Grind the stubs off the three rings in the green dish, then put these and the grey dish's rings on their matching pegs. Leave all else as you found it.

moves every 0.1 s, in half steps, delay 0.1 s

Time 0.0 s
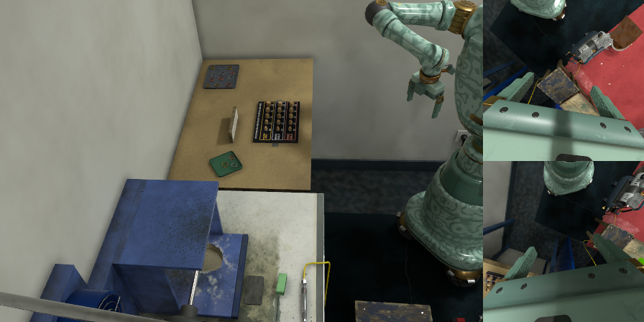C547 R639783572501600500551500414110e605719636 L675805475499600500551500414110e728704460

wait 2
B502500500
B503499499
R500500500 L500500500 B505498499
B507498499
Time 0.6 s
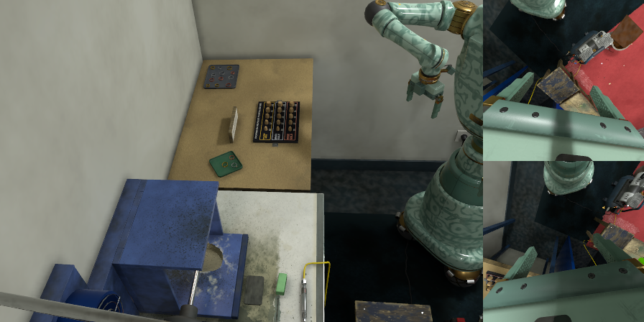C547 R638783572501600500551500414110e604719636 L674805474499600500551501414110e728704460

B508498499
B509498498
B511497498
B513497498
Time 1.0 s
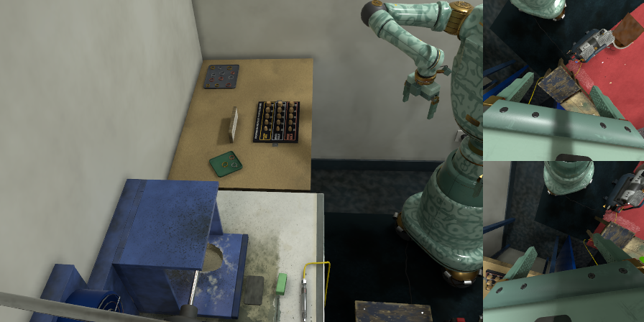C547 R635783571501600500550500414110e601719635 L670805474499600500550501414110e724704459

B514497498
B515496497
B516496497
B518495497
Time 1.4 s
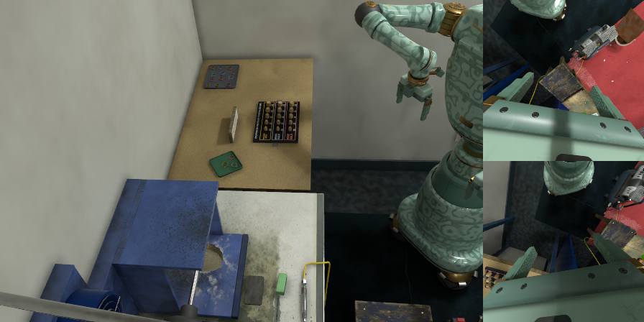C547 R627783570501600500550500413110e593719634 L661805472499600500549501413110e715704457

B520495497
B521495497
B521495496
B522494496
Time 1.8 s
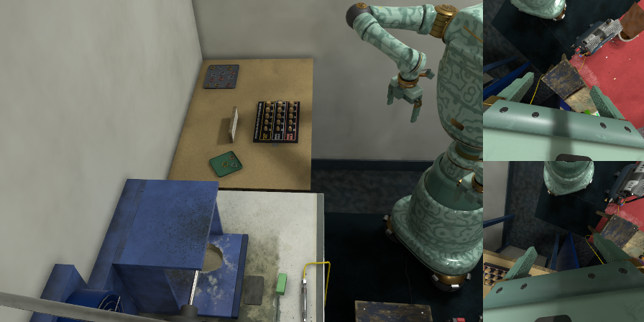C547 R618783568501600500549500413110e585719633 L651806470499600500549501413110e704704454

B523494496
B524494496
B526493496
B527493496
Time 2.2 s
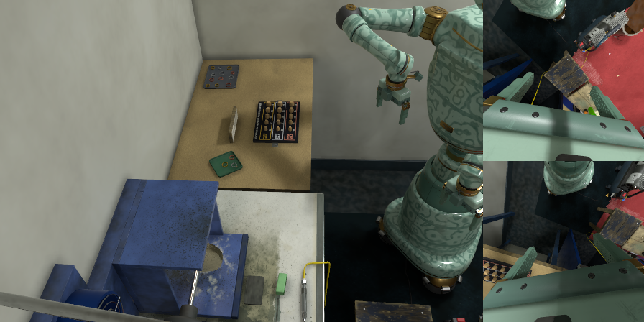C547 R607783567501600500548500412110e574719632 L639805468499600500547501412110e692704451

B527493496
B527493495
B528493495
B528493495
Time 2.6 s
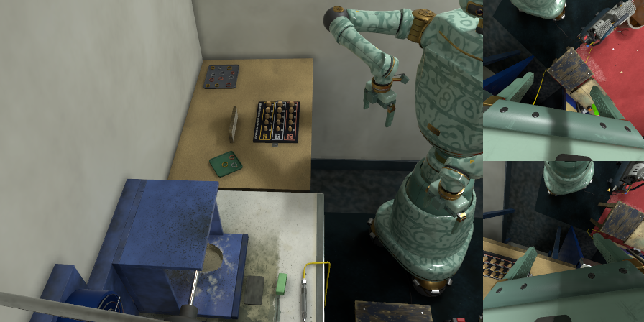C547 R595783565501600500546500411110e563719630 L625805466499600500546500411110e678704448

B529492495
B530492495
B529493495
B529493495
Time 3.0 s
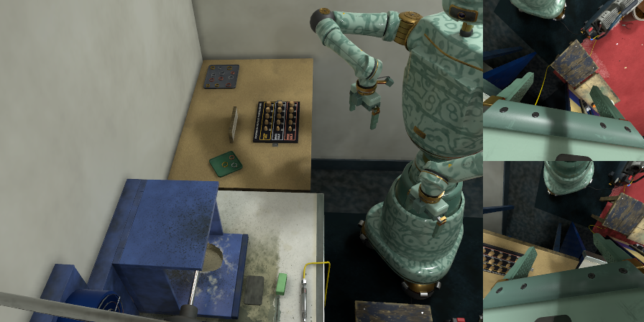C547 R581783563501600500545500411110e551719629 L610805464499600500545500411110e662704445

B530492495
B530492495
B529493495
B529493495
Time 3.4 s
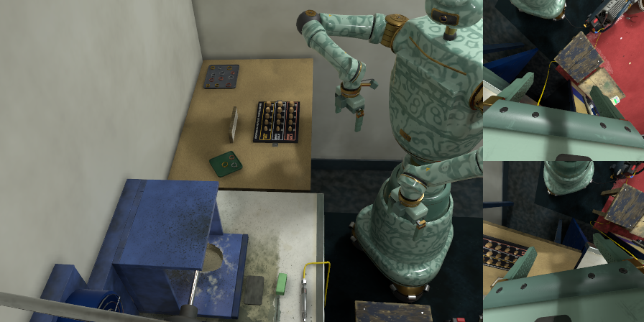C547 R567783562501600500544500410110e538719628 L595805462499600500543500410110e647704442

B528493496
B528493496
B528492495
B527492495
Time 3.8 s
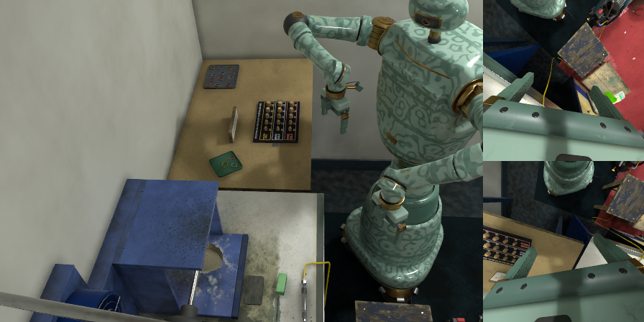C547 R555783560501600500542500409110e526719627 L580805460499600500542501409110e632704440

B527493495
B526494496
B526494496
B524494496
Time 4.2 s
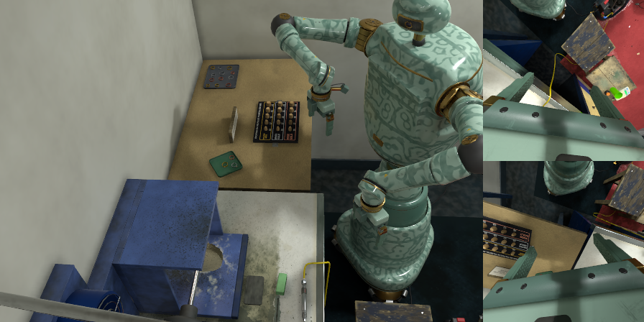C547 R543783559501600500541500409110e515719627 L567806458499600500541501409110e619704438

B523494496
B522494496
B522494496
B521495497
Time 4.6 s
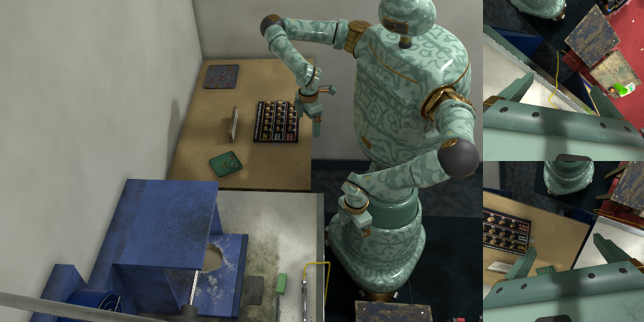C547 R532783559501600500540500408110e506719626 L555805458499600500540500408110e607704436

B519495497
B517495497
B516496497
B515497497
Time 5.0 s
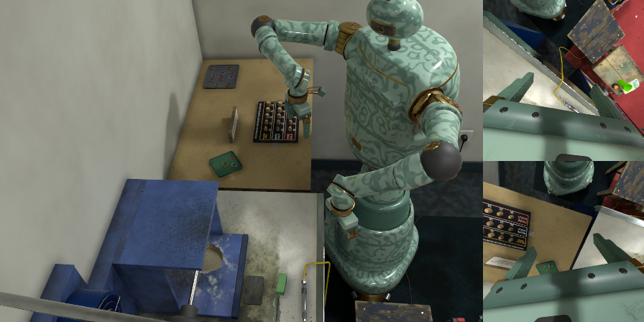C547 R524783558501600500539500408110e498719626 L546805457499600500539500408110e598704435

B514497498
B512497498
B511497498
B509497498
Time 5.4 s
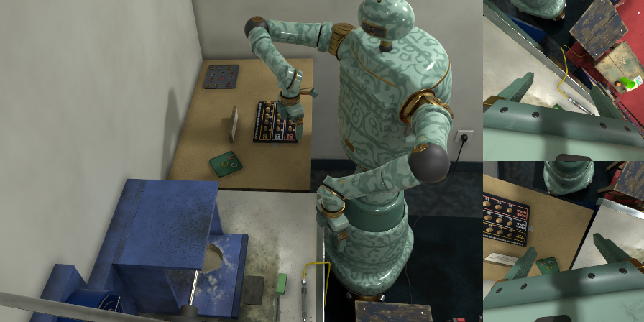C547 R518783558501600500538500408110e493719626 L540805456499600500538500408110e591704434

B508498499
B506499499
B505499499
hold
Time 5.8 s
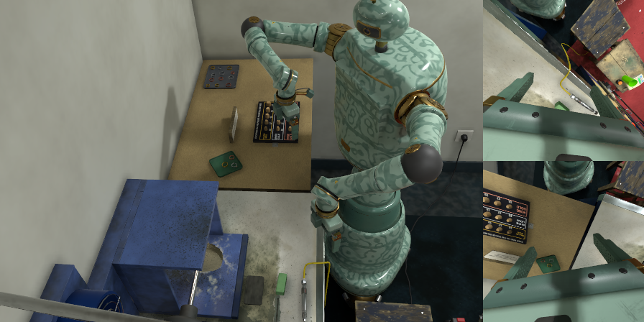C547 R515783558501600500538500408110e490719626 L536806456499600500538501407110e588704434

B501499500
hold
hold
hold
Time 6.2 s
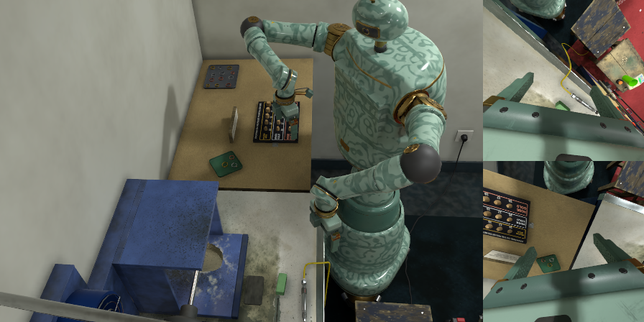C547 R515783558501600500538500408110e490719626 L536805456499600500538500407110e587704434

hold
L500496492499500502500
L496488474497502503500
L494478453492504506500
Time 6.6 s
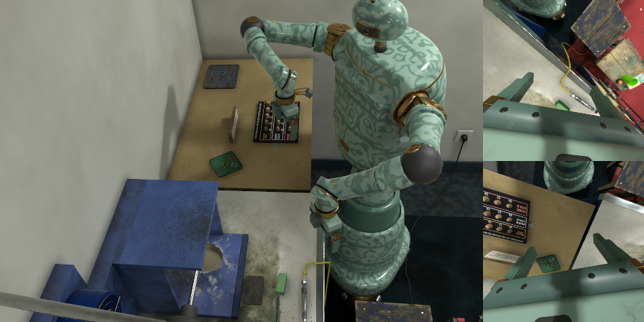C547 R515783558501600500538500408110e490719626 L536804454498600499537500407110e589704434

L495470431489506510500
L498462411487508511500
L504454396484510512500
L512450383482512512500e575500489
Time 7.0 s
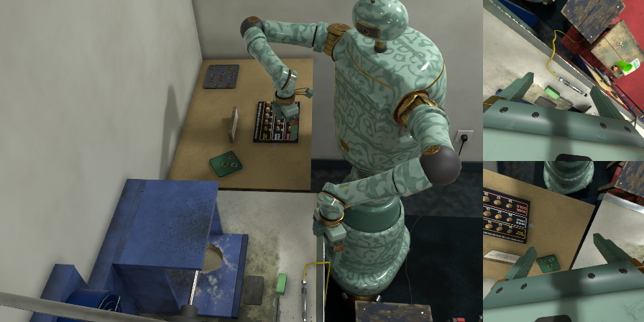C547 R515783558501600500538500408110e490719626 L536796435489599490532494405110e602703431

L522450376481512510500
L535454373481514510500
L549462374482516508500
L557478383483518504500
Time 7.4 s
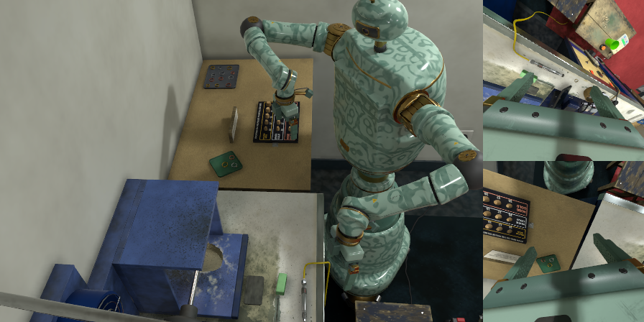C547 R515783558501600500538500408110e490719626 L543786407480596479522483404110e622709428

L558496397485522502500
L554516413490528499500e560590499
L547534430491534496500e539600502
Re502498501 L537550444490540489500e519612505
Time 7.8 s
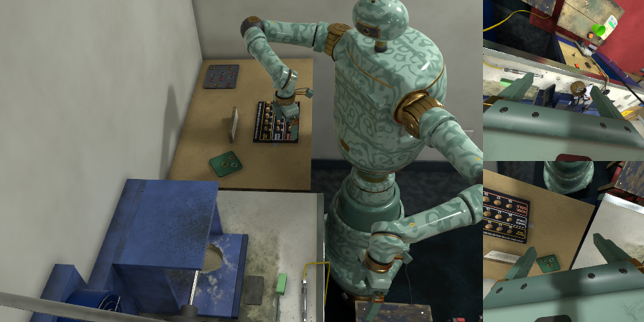C547 R515783558501600500538500408110e490719626 L555789388475594476502476403110e635729428

L525564459492548483500e496622509
L506572477495554478500e466622512
L486574496500560477500e444610517
L464574518502566478500e423600517
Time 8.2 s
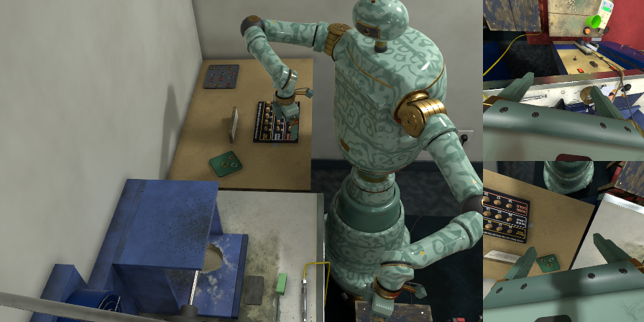C547 R515783558501600500538500408110e490718626 L557804382480597483459476412110e628755431

L446564534504570478500e410582522
L430552546503572480500e400566526
L422536554503572482500e398548527
L418522559504570485500e397532529
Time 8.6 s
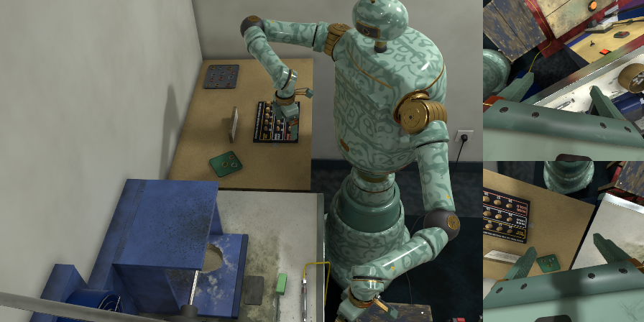C547 R515783558501600500538500408110e490718626 L542816391489599495416488446110e607770436

L419506556503566488500e404518529
L426496553501560490500e414508527
L436492547501554490500e427502527
L448488540500544492500e439498521
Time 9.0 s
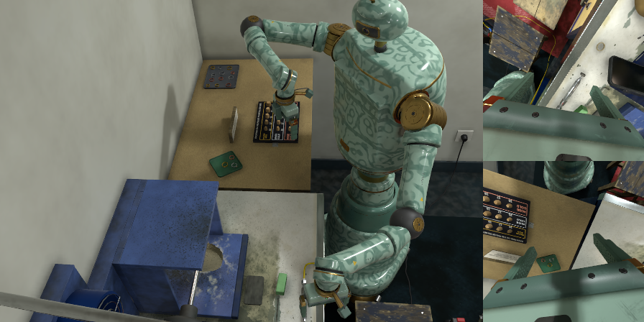C547 R515783558501600500538500408110e490718626 L526817402497600500401497490110e588772442

L459486531499534496500e456496518
L474490520499522498500e472496513
L489494510501510498500
hold
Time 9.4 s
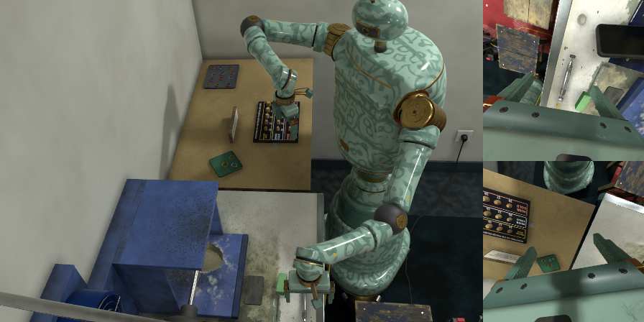C547 R515783558501600500538500408110e490718626 L519815407500600500400500508110e581771444

hold
L495518503499500502475
L493538504499502502460
L490554506500502500460
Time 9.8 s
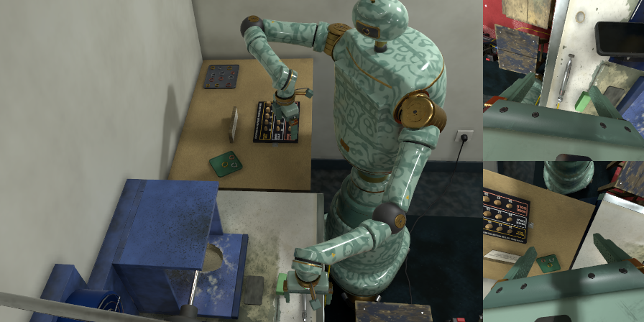C547 R515783558501600500538500408110e490718626 L518819408500600500400500509075e580772445

L488560505498500499460
L489556503498500501466
L495548503
L499538502
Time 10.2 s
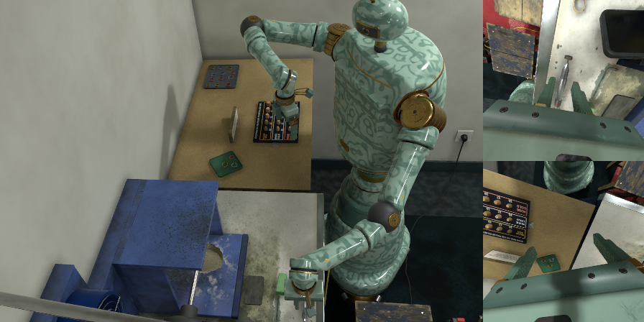C547 R515783558501600500538500408110e490718626 L516831408500600500400500510032e577773448

L500528500500500500500
L500514500
L500504500500500500468
hold
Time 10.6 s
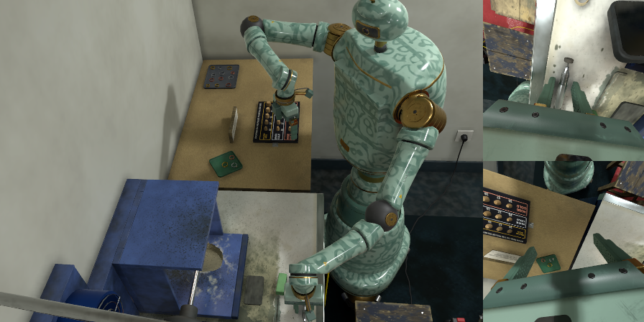C547 R515783558501600500538500408110e490718626 L516835408500600500400500510015e576773449

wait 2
L500496500
L500480500
L501460502
L499440512501502502500
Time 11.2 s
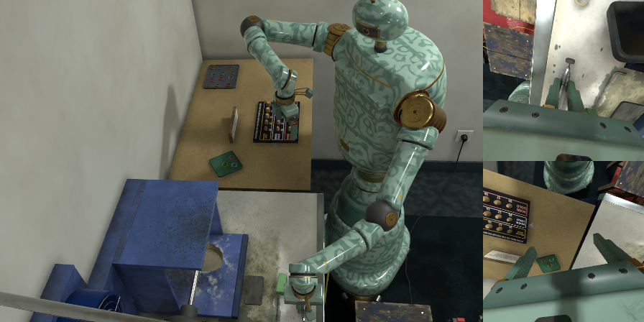C547 R515783558501600500538500408110e490718626 L516833408500600500400500510015e577773448

L494426530502504507500
L488428553504504509500
R501498502500502500500 L484442577506506510500
R499494502496510499500 L479458590505506512500
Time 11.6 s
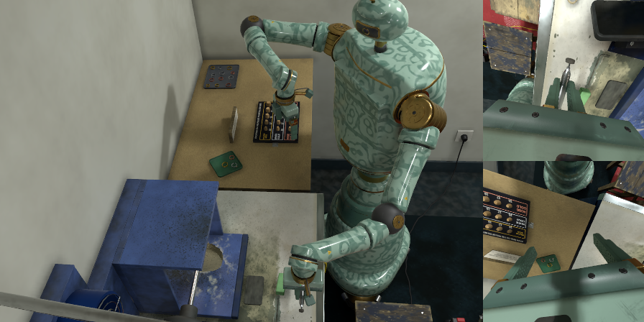C547 R515783558501600500538500408110e490718626 L514820415495600500401495512015e581776447

R497486503493522496500 L477468597505506512500
R497478505487538493500 L478472602505506512500
R495472505484550492500 L477472604505506512500
R493468504482556489500 L477472604505506512500
